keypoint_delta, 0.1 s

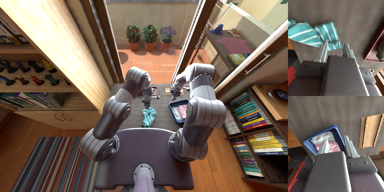R 258 727 456, 0 100 0, 0 0 100, 46. L 29 803 406, 0 100 0, 8 0 100, 46. Base. Head 0 57. Camera 895, 0 84 54, 100 0 0

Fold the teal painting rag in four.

R500500500 L502503505492500500511500500 B500500500 E499500
